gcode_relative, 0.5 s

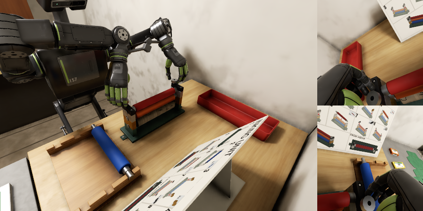R 429 40 985, 0 0 -100, 77 -64 0, 33, tips 15 22 124, 21 71 126, 4 70 125, -12 72 122, -28 73 110. L 432 308 989, -1 1 -100, -98 -21 1, 33, tips 15 -23 124, 21 -71 125, 4 -71 125, -12 -71 122, -28 -74 109. Base. Camera 867 -193 1321, -59 55 -60, 67 75 3

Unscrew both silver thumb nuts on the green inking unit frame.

T1 G91 G1 X1.3 Y0.2 Z-0.3 A0.1 B0.0 C-31.5 S24.3
T1 M100 (thumb) -0.1 4.1 -0.6
T1 M100 (index) 0.0 -2.0 -0.1
T1 M100 (middle) 0.0 -4.9 0.0
T1 M100 (ring) 0.0 -6.3 0.1
T1 M100 (little) 0.9 -6.4 0.0
T2 G91 G1 X-1.0 Y1.7 Z0.7 A-0.2 B-0.3 C-31.6 S21.8
T2 M100 (thumb) -0.1 -6.1 0.0
T2 M100 (index) 0.2 6.3 -0.4
T2 M100 (middle) 0.0 6.1 0.0
T2 M100 (ring) 0.0 5.1 0.0
T2 M100 (little) -0.1 6.4 0.0
